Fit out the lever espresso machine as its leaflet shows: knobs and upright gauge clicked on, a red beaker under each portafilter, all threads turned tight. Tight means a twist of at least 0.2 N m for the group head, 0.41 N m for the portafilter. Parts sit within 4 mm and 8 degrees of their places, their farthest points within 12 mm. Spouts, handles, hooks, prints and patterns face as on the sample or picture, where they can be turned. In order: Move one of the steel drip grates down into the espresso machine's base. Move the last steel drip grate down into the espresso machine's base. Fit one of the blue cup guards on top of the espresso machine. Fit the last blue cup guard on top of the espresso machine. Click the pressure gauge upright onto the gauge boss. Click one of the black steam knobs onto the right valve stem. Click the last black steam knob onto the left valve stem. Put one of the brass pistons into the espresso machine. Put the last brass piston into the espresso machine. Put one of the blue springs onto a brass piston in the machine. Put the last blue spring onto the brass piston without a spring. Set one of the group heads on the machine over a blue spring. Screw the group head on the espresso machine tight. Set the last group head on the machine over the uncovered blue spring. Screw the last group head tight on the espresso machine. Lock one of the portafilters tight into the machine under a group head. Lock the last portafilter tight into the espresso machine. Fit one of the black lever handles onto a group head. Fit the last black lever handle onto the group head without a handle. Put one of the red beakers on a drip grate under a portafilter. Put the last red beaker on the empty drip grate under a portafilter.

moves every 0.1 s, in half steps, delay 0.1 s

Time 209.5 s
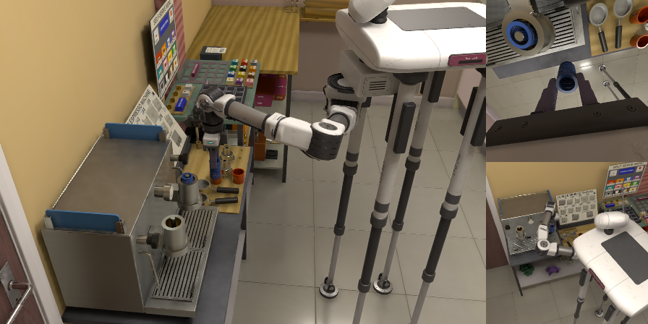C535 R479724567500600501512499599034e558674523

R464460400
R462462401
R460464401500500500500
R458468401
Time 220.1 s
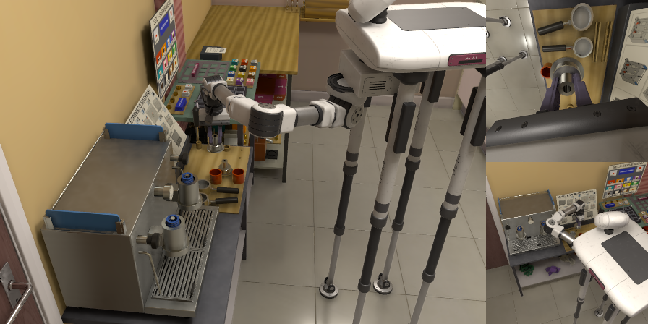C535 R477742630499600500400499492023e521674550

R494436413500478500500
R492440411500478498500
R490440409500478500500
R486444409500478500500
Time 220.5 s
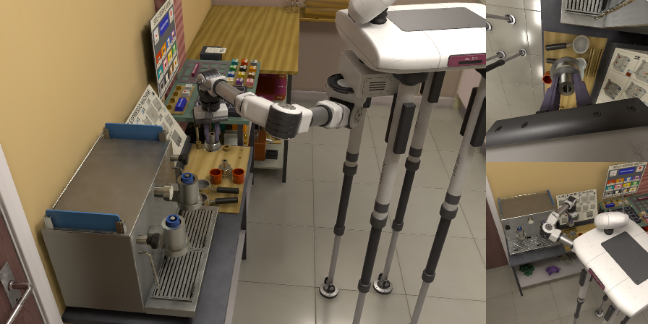C535 R475728611500600501403500477023e533668540

R482448407498478500500
R476454406498478500500
R474458406500478500500e529494484
R470464404500478500500
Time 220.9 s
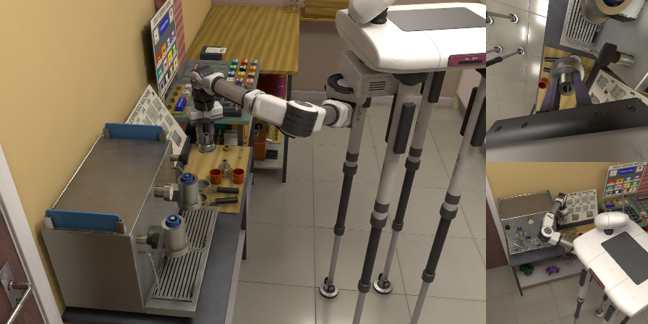C535 R471717592500600500408500461023e542664535

R464470402500478500500
R462480403500478500500
R464488410500478500500
R471502426498482500500
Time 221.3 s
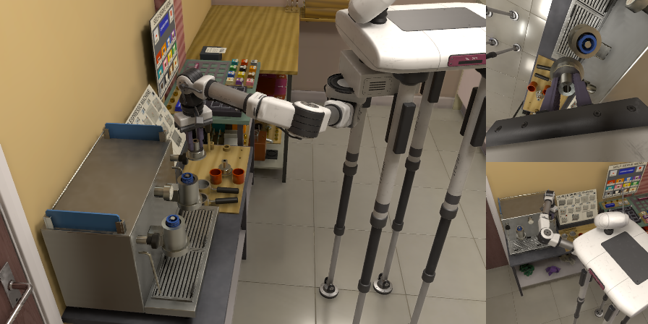C535 R464711571500600501416500446023e546664533

R477514448498488502500
R486524471500494502500
R493528488
R498518498500498500500
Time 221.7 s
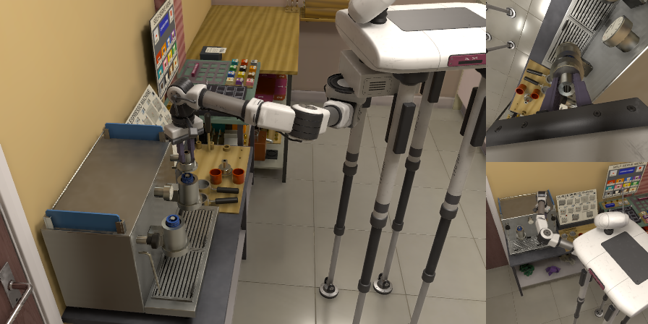C535 R458714559499600500421500438023e545666533

hold
hold
R500498500
R500500500
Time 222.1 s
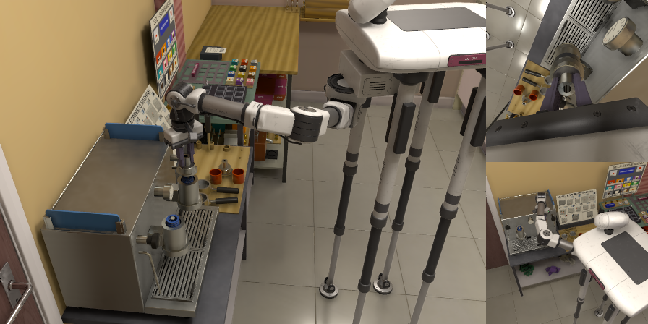C535 R458716559499600500422500438023e545667532

R498508500
R498516500
R498520500
R500518500
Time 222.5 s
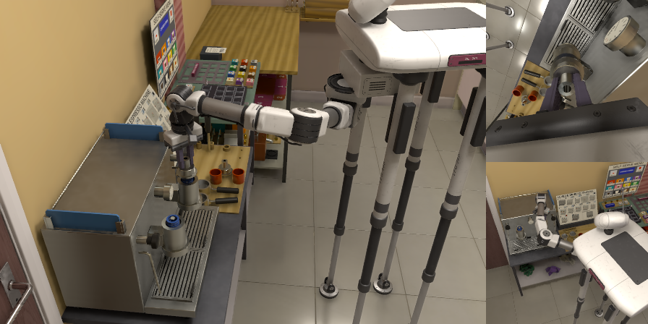C535 R458719558499600500422500438023e545668532

R500516500
R502514500
R502512500
R502512500
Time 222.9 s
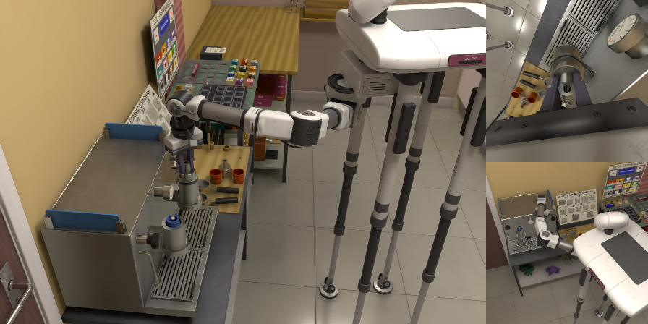C535 R458723559499600500422500438023e545669531

hold
hold
R500506500500544500500
R500506500500588500500
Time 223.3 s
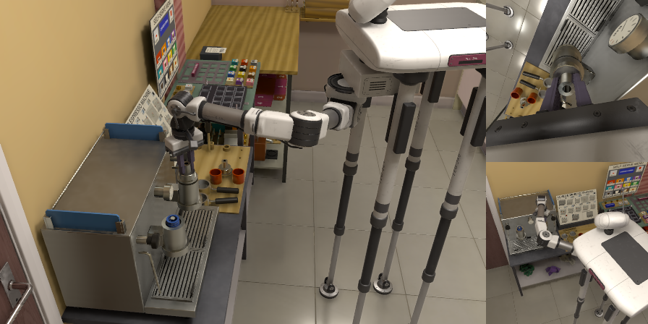C535 R458723559499600500420500440023e545670531

R498506500500608500500
R498506500500610500500e494530494
R498504500500610500500
R498504500500610500500
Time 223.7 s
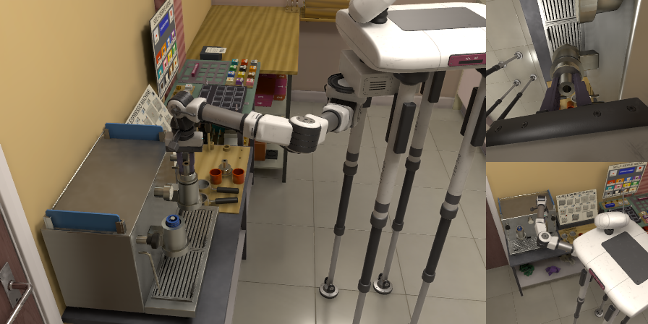C535 R458723559499600500401499513023e544674530

R498504500500610500500
R498504500500610500500
R498504500500610500500
R498504500500610500500
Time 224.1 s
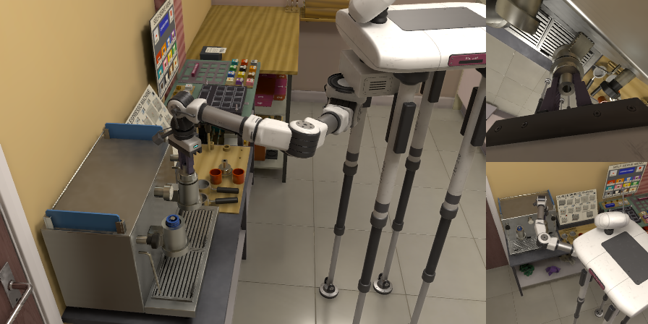C535 R458723559499600500440500580023e544677530

R498504500500610500500
R498504500500610500500
R498504500500610500500
R498504500500610500500
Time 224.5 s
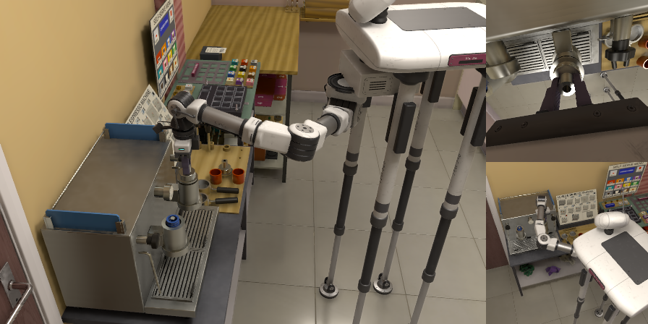C535 R458723558499600500515500599023e543679529

R498504500500610500500
R498504502500610500500
R498504502500610500500
R498504502500610500500e498494502
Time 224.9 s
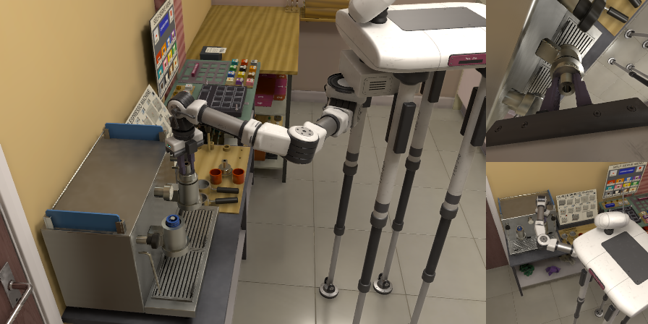C535 R458723558499600500581501558023e543681529

R498504502500610500500
R498504502500610500500
R498504502500608498500
R498504502500608498500
